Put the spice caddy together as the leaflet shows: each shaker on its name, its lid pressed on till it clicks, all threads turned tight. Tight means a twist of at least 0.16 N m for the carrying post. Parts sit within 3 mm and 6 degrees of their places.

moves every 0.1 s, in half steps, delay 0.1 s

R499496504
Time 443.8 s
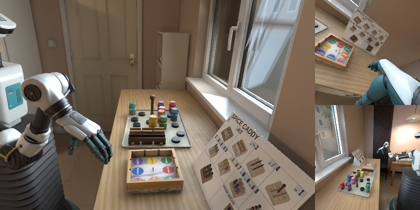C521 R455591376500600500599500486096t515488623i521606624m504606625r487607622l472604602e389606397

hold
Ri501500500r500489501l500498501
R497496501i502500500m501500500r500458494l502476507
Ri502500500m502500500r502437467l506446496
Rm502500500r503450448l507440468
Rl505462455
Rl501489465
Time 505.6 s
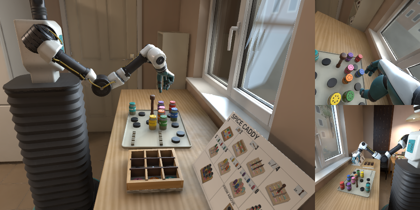C521 R513586531500600502544498590045t515517625i524577626m506577625r490540566l479539559e434573501

R479502586498462499500
R472506588498460499500
R465512589498460499500
R460522585500462500500
R454538577500462500500
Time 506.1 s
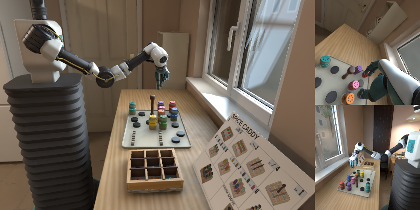C521 R507589551500600500513500599045t515517625i524577626m506577625r490540566l479539559e434567512

R450554565500462500500
R460558543500470500500
R477552521500482500500
R492532504
R497514501
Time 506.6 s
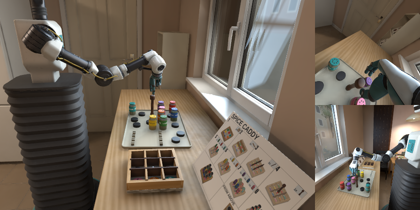C521 R498602563500600500488500599045t515517625i524577626m506577625r490540566l479539559e430567519

hold
R497496501
hold
hold
R497502501
R497508503498498499500
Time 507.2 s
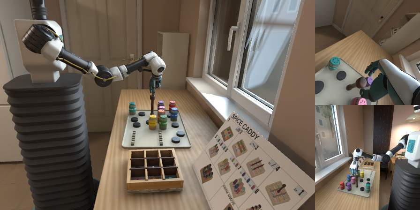C521 R499604563500600500488500599045t515517625i524577626m506577625r490540566l479539559e430567519

R497518503
R497520503
R497522501
R497520501t500505500i500494500m500495500
R496514500
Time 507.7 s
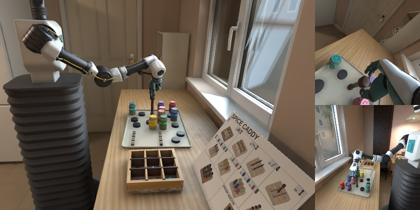C521 R498609563500600499487501599045t515517625i524577626m506577625r490540566l479539559e430568519

R497508501m500495500
Rt500505499i499498499m500498499
Rt500500499i500499500m500501500
Rt501500500m500500501
Rt500503500i500496500m500496500
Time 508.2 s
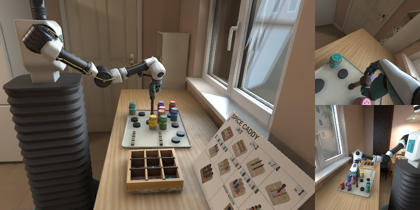C521 R498611563500600499487501599034t515523624i524571625m506572625r490540566l479539559e429568518

Ri500495500m500495500
Rt500504500i500495500m500495500
Rt500499500i499500500m500496500
Ri500501500m500495500
Rt500505499i500496499m500499499
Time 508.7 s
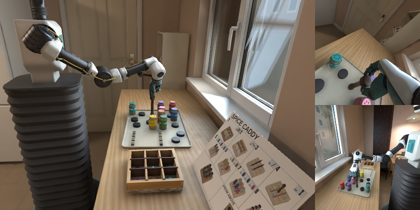C521 R498611563500600500487501599029t515523624i524568626m506566625r490540566l479539559e429568518

Rt501513498i500493499m500498499r500501498l500500498
Rt501512498r500500497
R497490501t501512497i499494498m500496498r500500497l500500497
R497478501t501512497i498492498m500495498r500500497
R497464501r500500497l501500498
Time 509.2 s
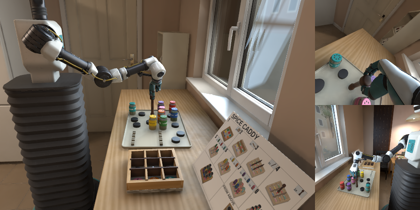C521 R498610563500600499487501599026t515525624i524567626m506566625r490540563l479540557e429568518

R497452501r500500497l501501498
R497458501t501513497r500500497l500501498
Rm500495498l500500498
Ri499491498r500501497l500500498
R497496501m500494498l500501498
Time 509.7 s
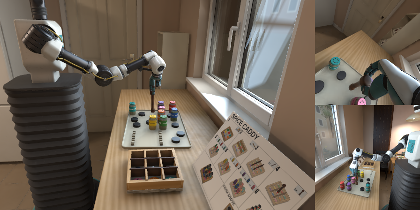C521 R498602563500600499487501599026t515525624i524567626m506566625r491540559l479540553e430567519

R497496501t502514497
R498494499r499501499l500501499
R498480489503502499500t502515496
R499462470504504500500m499494498r499501499
R502454439506506500500t502516496i498491497r500502499
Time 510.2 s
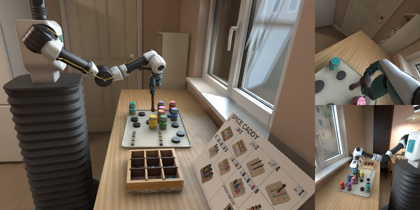C521 R499600561501600501488499599026t515525624i524567626m507566625r490542556l478542551e430567519

R507454413506508502500t502516496i498490497
R508458398506508502500
R508460394506508500500
R508464394508508501500
R508466394508508501500
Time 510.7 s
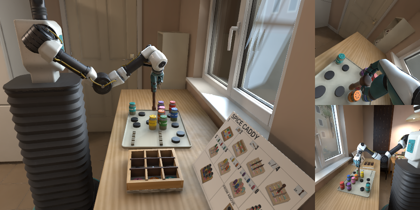C521 R501589535501600507496493600026t515526624i524567626m506566625r490543556l478542551e434574498

R508468394506508500500
R507472396506508502500
R508472394504508501500
R508474394504508501500
R508478394504506501500
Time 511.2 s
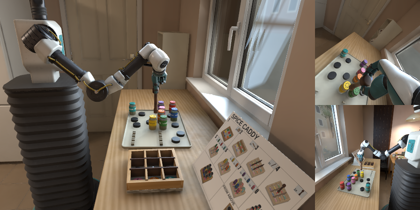C521 R503582509501599512502488599026t515526624i524567626m506566625r490543556l478542551e436574476

R506480391502506501500
R505482391500506500500
R503484390498506499500
R503486390498504499500
R502490392497504501500
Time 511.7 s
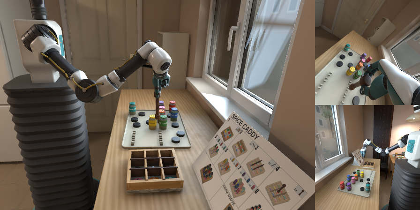C521 R505579481501599513508487599026t515526624i524567626m506566625r490543556l478542551e435567451

R500492391496504500500
R498496392494504500500
R494502391492502499500
R491506392491502501500
R491512394491500501500
